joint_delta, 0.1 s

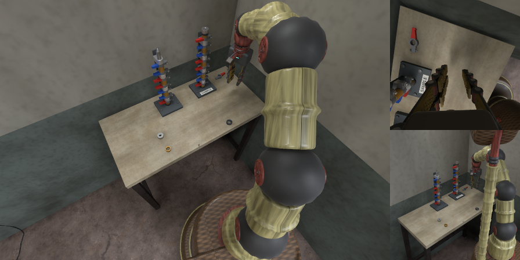R joints 16 21 28 71 -1 59 37, 671 -192 836, 3 -3 -100, -79 -61 0, 33. Torso joints 22. Base. Camera 44 172 1498, 51 -13 -85, -25 -97 0

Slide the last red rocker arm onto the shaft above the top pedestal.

R507614459390504545616500 B500500500
